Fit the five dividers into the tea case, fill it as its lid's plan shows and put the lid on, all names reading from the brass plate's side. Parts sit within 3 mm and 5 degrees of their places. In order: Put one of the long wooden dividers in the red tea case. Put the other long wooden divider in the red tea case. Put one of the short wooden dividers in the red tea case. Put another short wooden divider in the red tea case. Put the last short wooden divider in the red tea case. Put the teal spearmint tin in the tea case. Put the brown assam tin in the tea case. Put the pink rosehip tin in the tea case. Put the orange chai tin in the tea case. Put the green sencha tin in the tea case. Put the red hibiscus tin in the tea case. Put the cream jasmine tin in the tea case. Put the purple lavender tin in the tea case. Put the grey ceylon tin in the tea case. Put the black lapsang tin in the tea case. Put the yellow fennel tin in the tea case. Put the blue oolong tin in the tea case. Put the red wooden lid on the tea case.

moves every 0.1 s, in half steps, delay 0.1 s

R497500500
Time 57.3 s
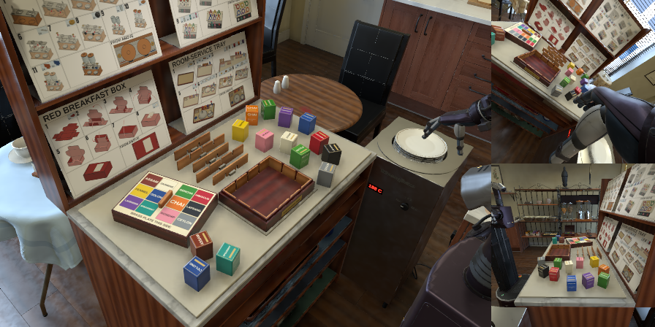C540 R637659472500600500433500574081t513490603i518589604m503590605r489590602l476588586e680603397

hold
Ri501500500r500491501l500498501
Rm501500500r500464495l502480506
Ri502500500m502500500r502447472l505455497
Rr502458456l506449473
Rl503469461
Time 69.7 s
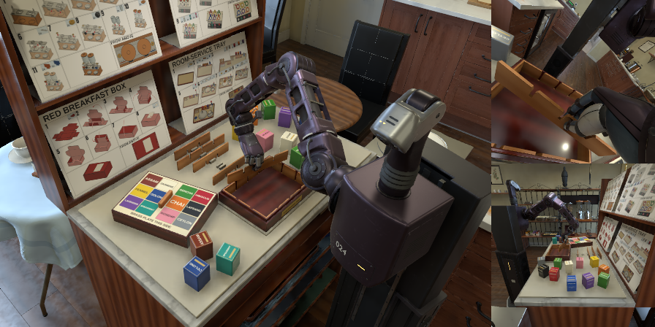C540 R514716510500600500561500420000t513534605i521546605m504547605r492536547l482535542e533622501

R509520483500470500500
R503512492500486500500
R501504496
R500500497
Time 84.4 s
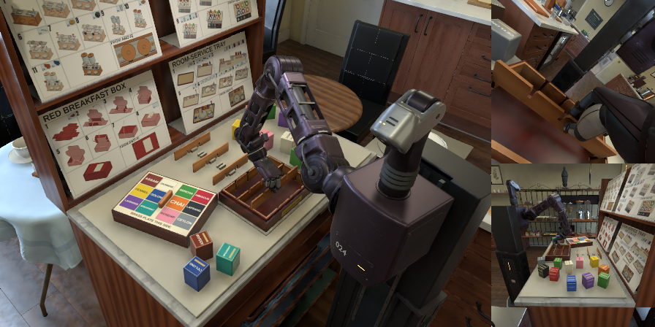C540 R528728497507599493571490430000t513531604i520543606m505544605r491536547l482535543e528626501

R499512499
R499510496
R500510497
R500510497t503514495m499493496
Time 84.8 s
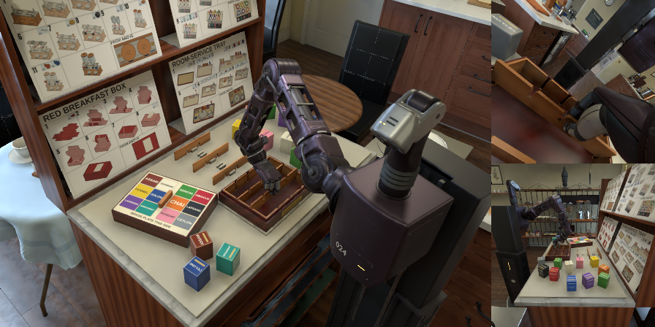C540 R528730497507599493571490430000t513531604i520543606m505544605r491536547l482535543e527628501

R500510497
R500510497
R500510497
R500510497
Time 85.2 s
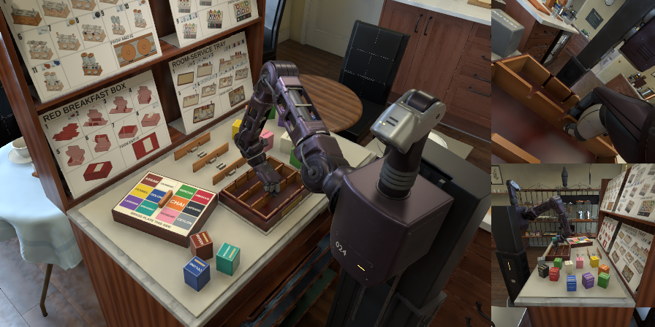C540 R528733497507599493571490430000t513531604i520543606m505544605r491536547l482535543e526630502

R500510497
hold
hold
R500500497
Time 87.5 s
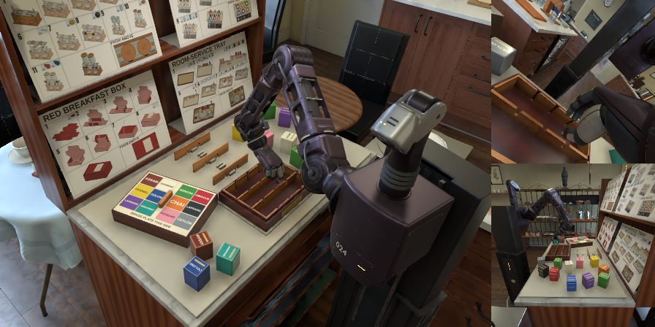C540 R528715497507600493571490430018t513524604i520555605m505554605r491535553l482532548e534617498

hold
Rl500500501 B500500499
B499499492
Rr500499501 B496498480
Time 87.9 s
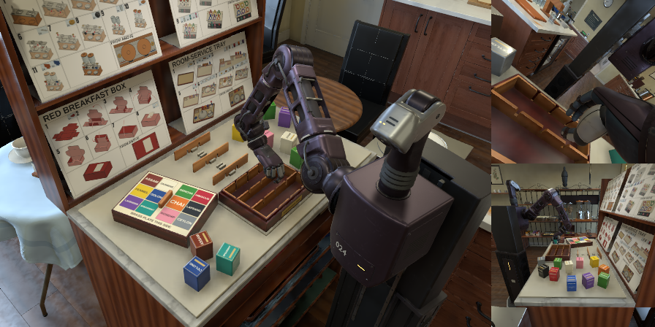C540 R529715498507599493570490430018t513524604i520555605m505554605r491535555l482532550e534617499

R501498499 B493497465
B491496452
B489495441
B487494433
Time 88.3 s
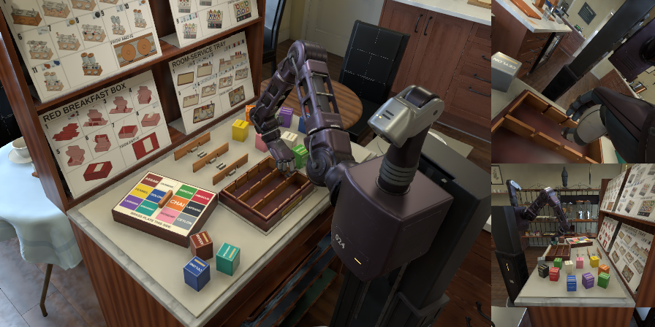C540 R543715508506599492560490421018t513524604i520555605m505554605r491534555l482532550e549617508

B486493427
B486494426
B486494428
B487494435
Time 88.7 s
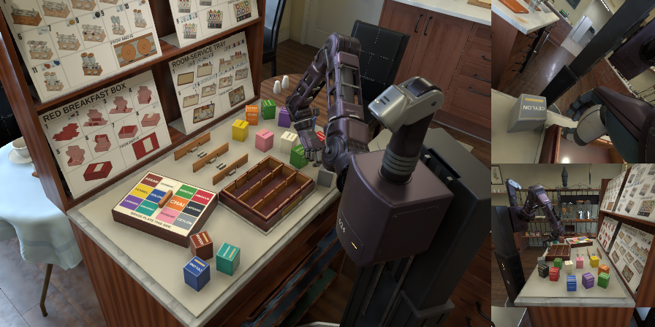C540 R573715522504599490540490409018t513524604i520555605m505554605r491534555l482532550e575617520

B489495442
B492496454
B494497466
B496498481
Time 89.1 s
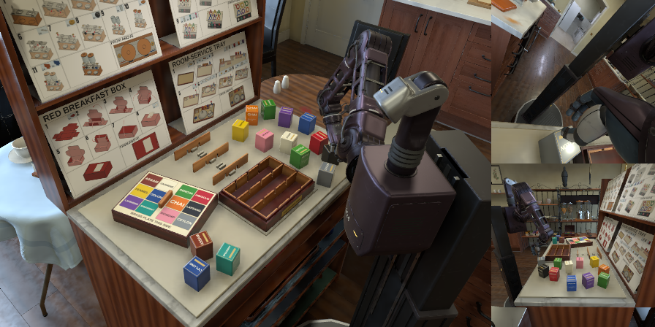C540 R589715526502599490528490405018t513524604i520555605m505554605r491534555l482532550e594617524

hold
hold
hold
hold
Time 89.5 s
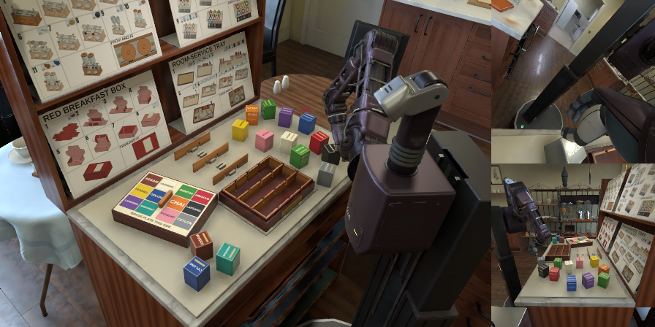C540 R590715527503599490527490404018t513524604i520555605m505554605r491534555l482532550e595617524

hold
R489498500500512500500
R477496502500526500500
R463496505501542499500
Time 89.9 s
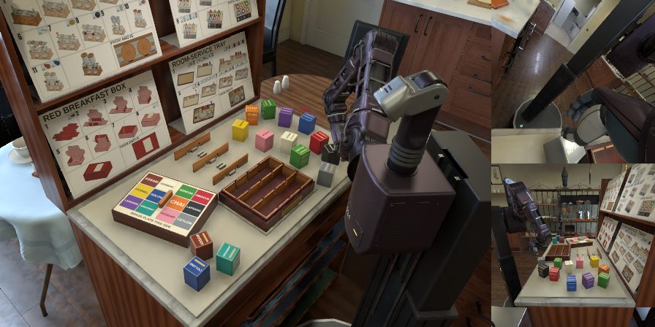C540 R588715527502599490519490402018t513524604i520555605m505554605r491534555l482532550e596617525

R452498508503554500500
R445500509501562501500
R440498510501566501500
R436498512503568500500
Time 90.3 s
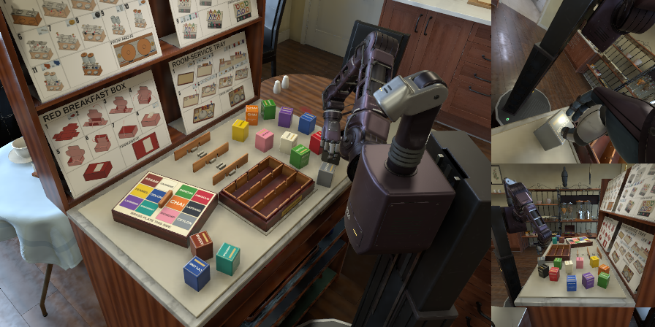C540 R577715529498600491476491403018t513524604i520555605m505554605r491534555l482532550e597618525

R433498512503570500500
R432500510503568500500
R429500510501568499500
R428498511501568499500
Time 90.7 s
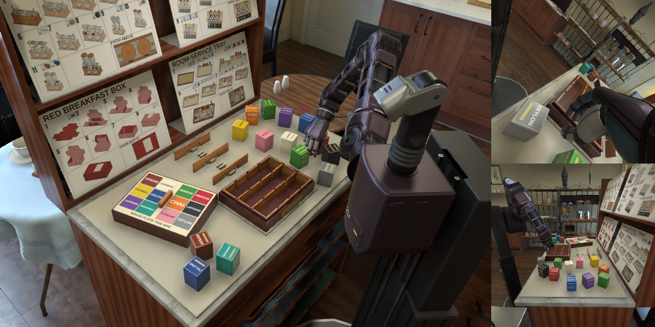C540 R563715532495600494433492426018t513524604i520555605m505554605r491534555l482532550e598618524

R423498513503568500500
R419498514503568500500
R413498514503568500500
R408498514501570499500
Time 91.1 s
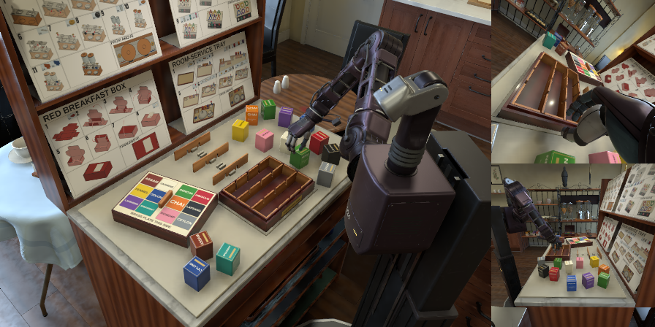C540 R546715536494600498406494467018t513524604i520555605m505554605r491534555l482532550e598617524

R404500515501568499500
R396500519501568499500
R389498521501566499500
R382498522503564497500
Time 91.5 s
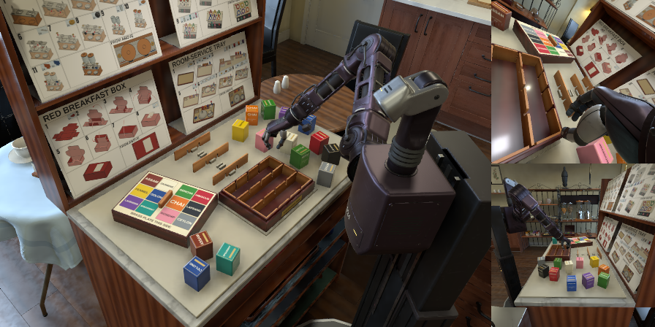C540 R525715540496600500401496516018t513524604i520555605m505554605r491534555l482532550e594623528

R378498521503558497500e432554533
R377498522501552499500
R375498523501544499500
R375498523501536499500
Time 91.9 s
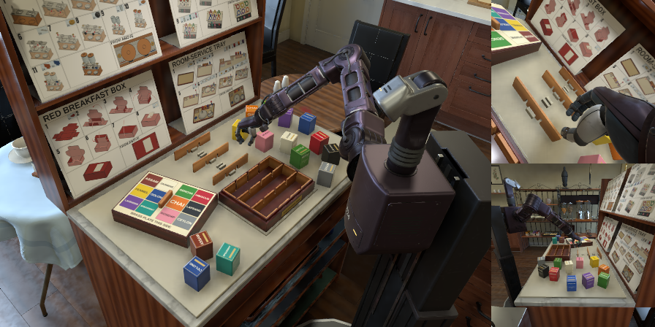C540 R499715545498600501414498551018t513524604i520555605m505554605r491534555l482532550e578636534

R381502523499530499500
R392516521499522499500
R409530515500514500500
R443538508503508500500
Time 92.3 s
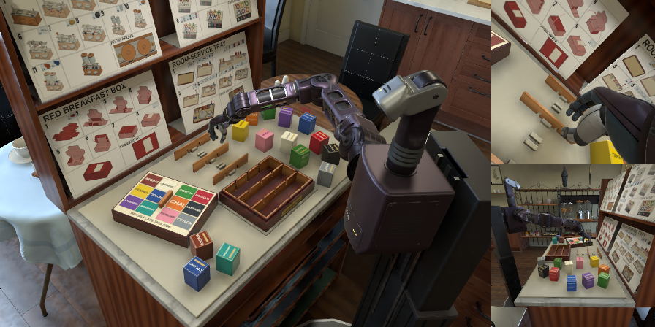C540 R477718549500600499424501565018t513524604i520555605m505554605r491534555l482532550e562663534

R477538502
R497524500503500500500
hold
hold
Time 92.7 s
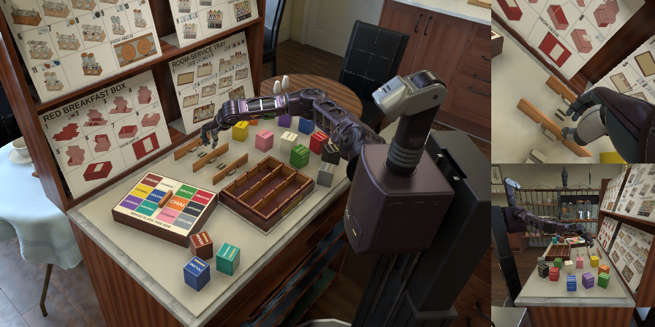C540 R474723550500600500425500566018t513524604i520555605m505554605r491534555l482532550e559668533

hold
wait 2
R503496497
hold
hold
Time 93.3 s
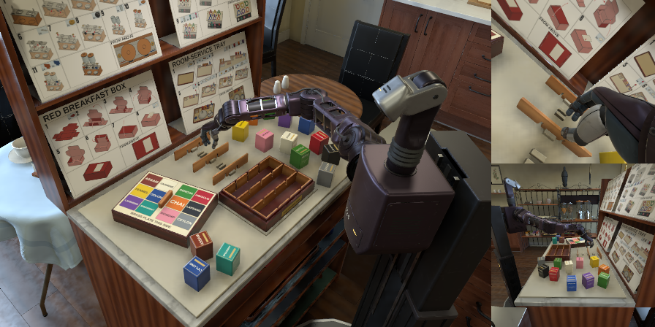C540 R474723550500600500425500566018t513524604i520555605m505554605r491534555l482532550e559668533

hold
R501516499
R501532499
R501544499
R501546499t500504500i500495500m500496500
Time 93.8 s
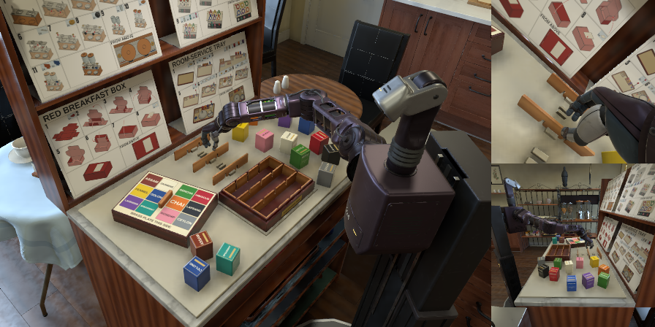C540 R474728550500600500425500566018t513524604i520555605m505554605r491534555l482532550e558670532

R501540499
R501528499t500504500i500495500m500496500
R501514499t500504500i500495500m500496500
Rt500504500i500495500m500496500
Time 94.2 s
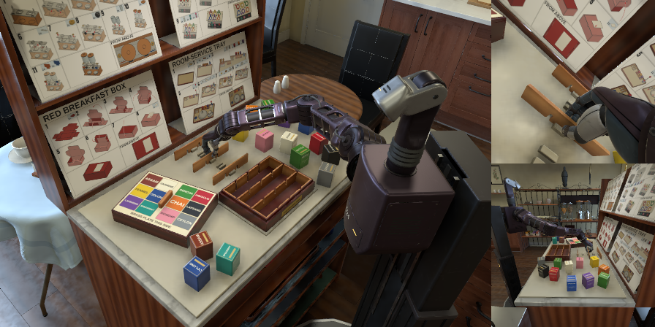C540 R474735550500600500425500566009t513528604i520550605m505550605r491534555l482532550e558674531

Rt500504500i500494500m500496500
Rt500504500i500494500m500495500
Rt500499500i499499499m500495500
Rt500503499i499497499m500500499
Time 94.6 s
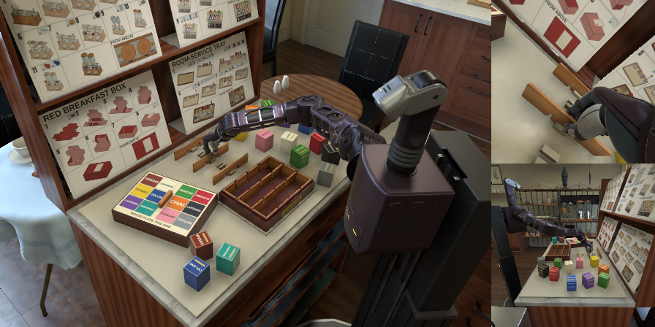C540 R474735550500600500425500566002t513530605i521545606m505545605r491534555l482532550e558674531

Rt501510496i498495498m500499498r500500499l501501499
Rt501516494i498493497m500496497r500500497l501500498
R501496496t501516494i498492497m499494497l501500498
R501480496t501514495l501500498
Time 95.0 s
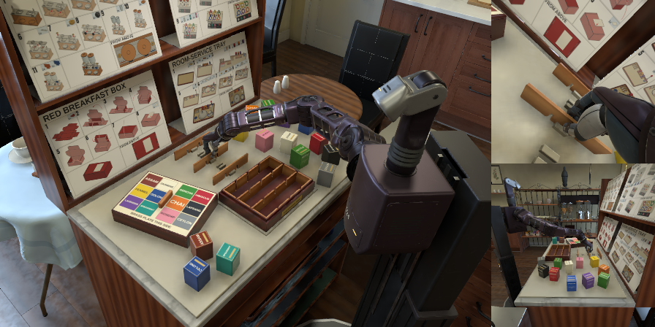C540 R474736550500600500425500566001t513532604i520545606m506545605r491534554l482533548e558673531

R501460496i498491497r500500498l501500498
R504432493501496501500r500500498l500500498
R512414486500488500500t502514495r500500498l500500498
R529418461500468500500
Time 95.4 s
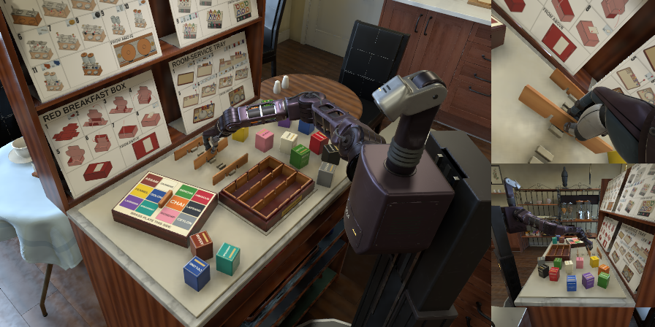C540 R475726549500600501424499564000t512532604i520544606m504545605r492533551l482533546e561666534

R548438432500446500500i498492497r500500498l500501498
R562464412500434500500
R565484409499430499500e547406499
R564496408499428499500r500501498l500501499e540428495
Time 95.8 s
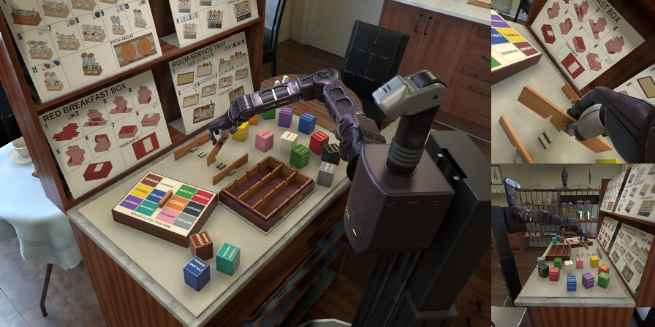C540 R485715536499600501405499531000t512532604i521544606m504545605r492533549l482533544e571646536

R564500408497428500500
R567502408497428500500
R565502409499428499500
R564502408499428499500
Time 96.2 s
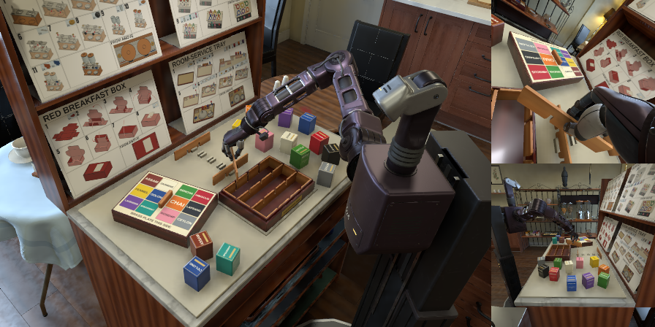C540 R500714515499600501404500474000t512532604i521544606m504545605r492534548l482534543e577634534

R562504406499428499500r500501499l500501500
R557508415499434499500
R548514426499444499500
R533520445497460500500
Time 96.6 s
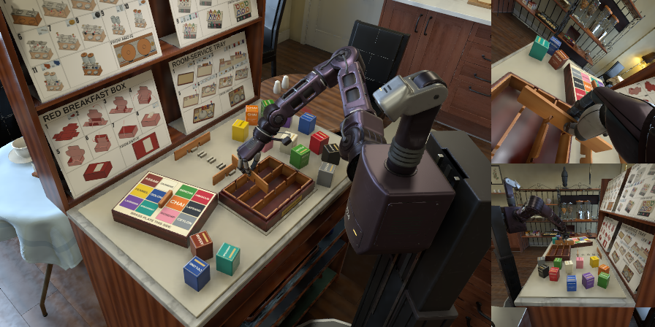C540 R513716498500600501426500433000t512532604i521544606m504545605r492535547l482535543e580636534

R519524465497474500500
R509516483500488500500
R502506493
hold
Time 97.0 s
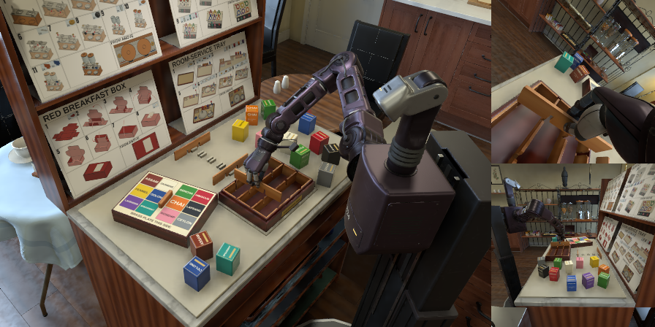C540 R515719494499600500434499425000t512532604i521544606m504545605r492535547l482535543e579638535

hold
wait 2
R499502496
hold
hold
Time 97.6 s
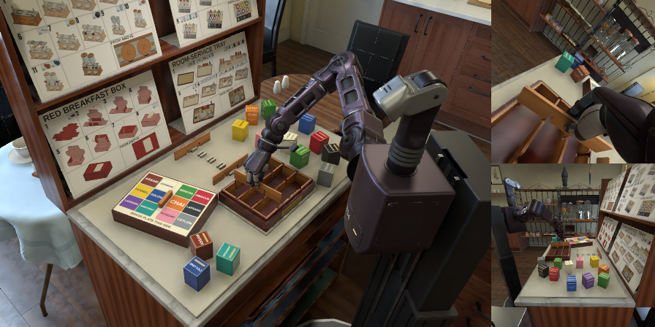C540 R515720494499600500434499425000t512532604i521544606m504545605r492535547l482535543e579639535

hold
R500500497499504501500
R501502499494514508500
R501506499494516511500
R500510497
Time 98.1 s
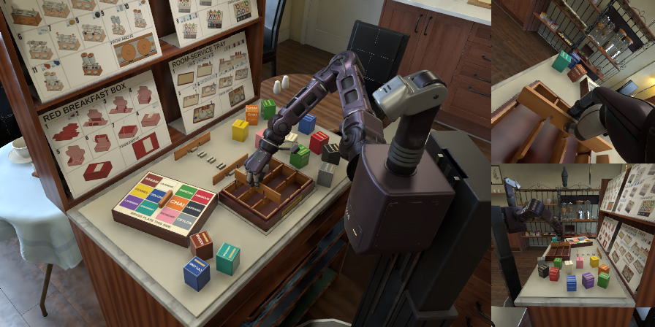C540 R515720494495600497429494430000t512532604i521544606m504545605r492535547l482535543e580637535

R500510494
R500510494t503514495i497491496r500501500
R500510494
R501512496
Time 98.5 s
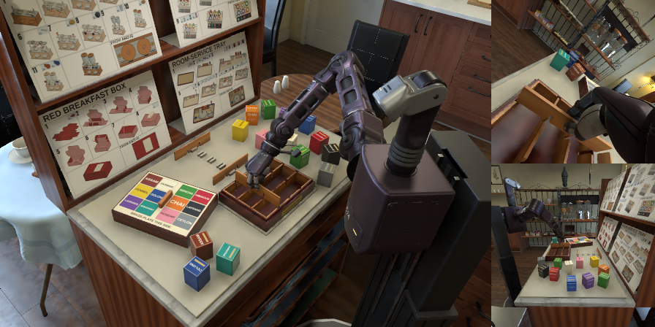C540 R515723494494600497428494431000t512532604i520543606m504545605r492536547l482535543e579638535

R500510497499502499500
R499510501497500494500
R497508500496500493500
R496506496
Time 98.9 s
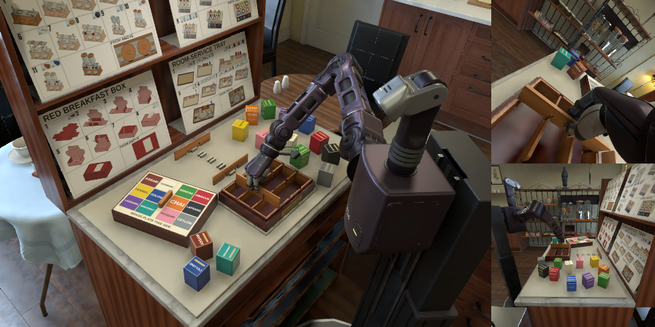C540 R515725494497600495428494431000t513531604i520543606m504545605r492536547l482535543e579641535

R496506496499500499500
R499506499
R501508499
R500510497
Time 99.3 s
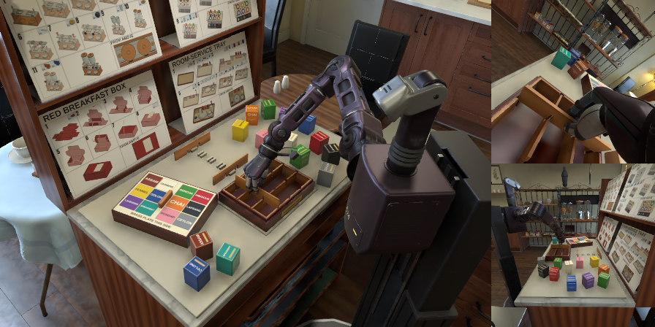C540 R515726494497600494428494431000t513531604i520543606m504545605r492536547l482535543e578642536

R500510497
R500512497
R500512497
R500512497
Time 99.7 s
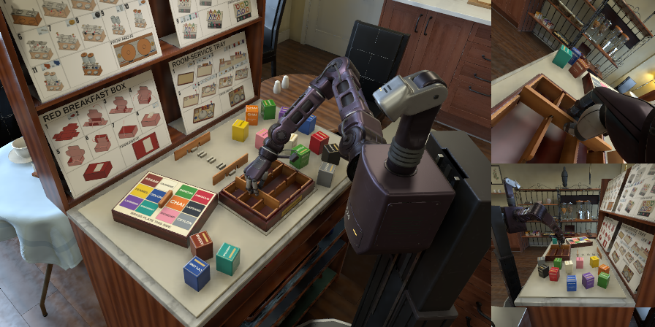C540 R515729494497600494428494431000t513532604i520543606m504545605r492536547l482535543e577644536

R500510497
R500512497
R500512497
R500512497
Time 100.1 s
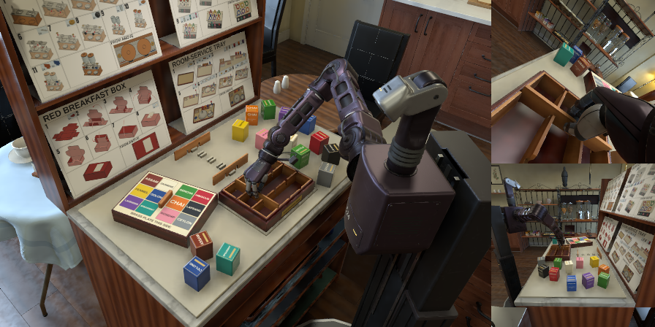C540 R515731494498600494428494431000t513532604i520544606m504545605r492536547l482535543e576645536

R500510497
R500510497
R500510497
hold
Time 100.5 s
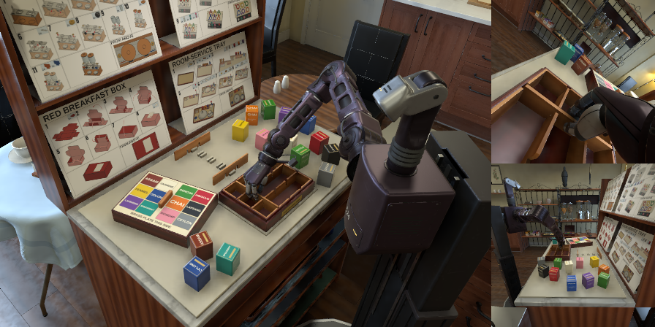C540 R515733494497600494428494431000t513532604i520544606m504545605r492536547l482535543e575647536

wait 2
Rt501509497i498495498m500496498
R500498497t500501500i500499500m500499500
Rt500498500i500502500m500502500
R500496497t500496500i500503500m500504500
R500480497t500494500i501509499m500506500r500499501l500499501
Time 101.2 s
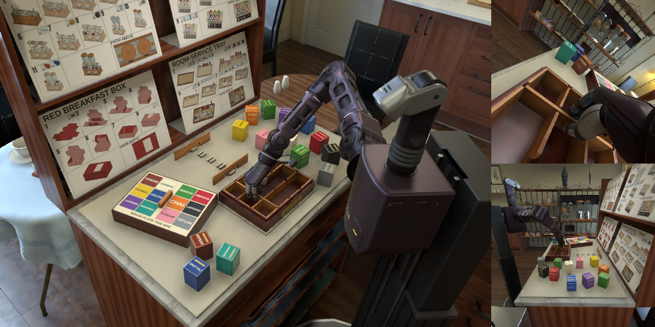C540 R515733494498600494428494431005t512530604i520546606m505548605r492536547l482535543e575647536

R500458497t500498500i500504499m500501500
R496430499t500496500i500507500m500504500r500500501
R489412508500502500500i499504500r500499505l501498503
R465430539499506501500m501504500r500499504l501499505
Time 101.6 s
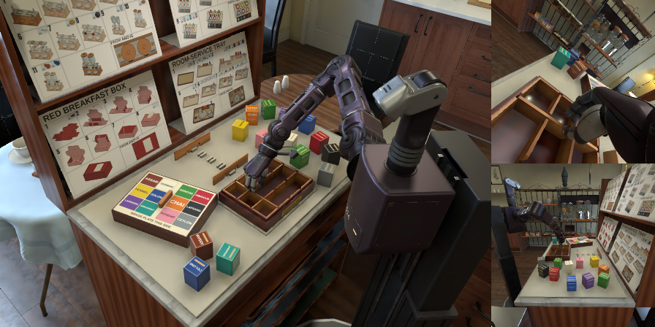C540 R514720495497600495427494431016t512525604i520554605m505553605r492535549l482534545e580639535

R439458570499512501500
R422482589499518501500r500500502l500500503
R421494593500524503500
R422500595500534503500r500500502
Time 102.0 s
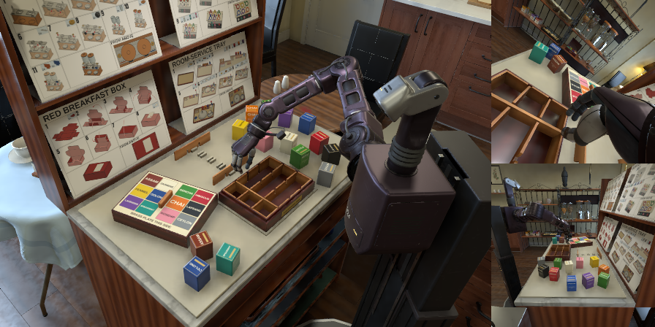C540 R498715515495600494418492443018t512524604i520555605m506555605r492534553l482533549e579644536

R423500593501540504500
R423500593503548503500r500500502
R423502593503556503500
R425502592503562503500
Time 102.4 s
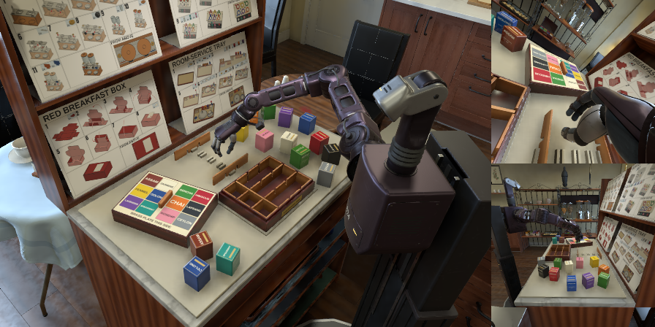C540 R484715532492600496405491470018t512524604i520555605m506555605r492534555l482533550e571652536

R423500591503566503500
R429500585503568503500
R432500579504570504500
R438502574506570503500
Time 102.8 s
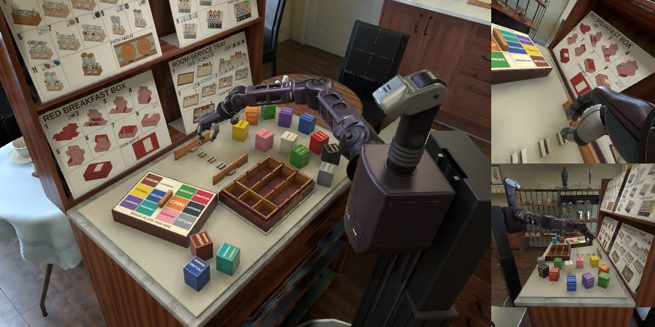C540 R467715553490600501403490524018t512524604i520555605m506555605r492534555l482533550e560662534

R441506568506570503500
R448514559506564503500
R455522549506556503500
R473532532504538501500
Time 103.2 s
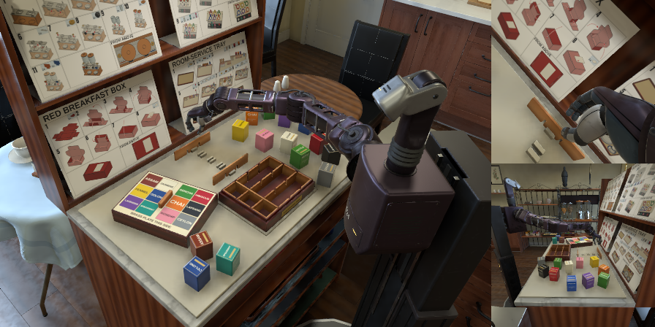C540 R457718564491599506420489559018t512524604i520555605m506555605r492534555l482533550e544671527

R487534513504520501500
R497522503
hold
hold
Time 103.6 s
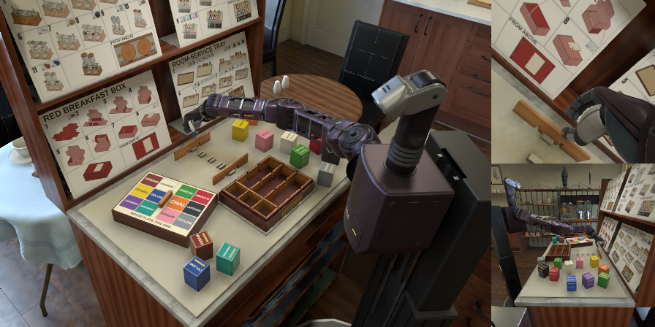C540 R456723566491599508425488565018t512524604i520555605m506555605r492534555l482533550e540673524

hold
hold
hold
R504496499
hold
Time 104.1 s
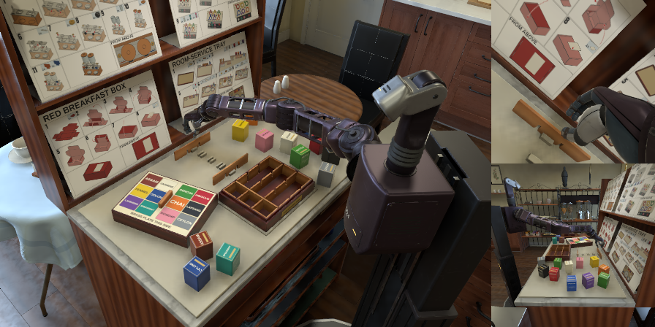C540 R456722566491599508425488565018t512524604i520555605m506555605r492534555l482533550e540673524

hold
hold
R501516496
R501534496
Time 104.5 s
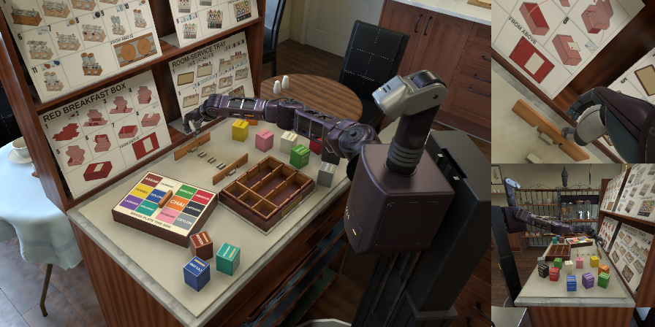C540 R456723566491599508425488565018t512524604i520555605m506555605r492534555l482533550e540674524

R501548499
R501550499t500504500i500495500m500495500
R501542496
R501530496t500504500i500495500m500495500
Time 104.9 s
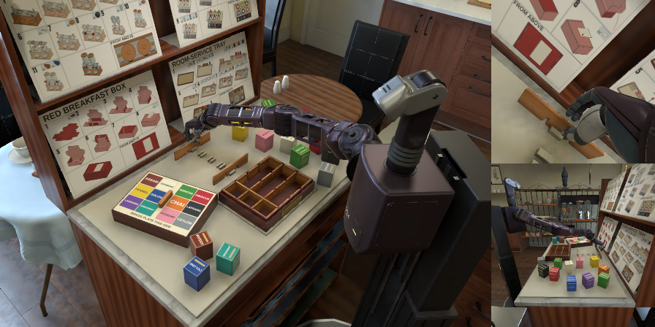C540 R456734566491599508425488565012t512526604i520551605m506551605r492534555l482533550e538678521

R503514497t500504500i500495500m500495500
Rt500504500i500495500m500495500
Rt500504500i500494500m500495500
Rt500504500i500495500m500495500
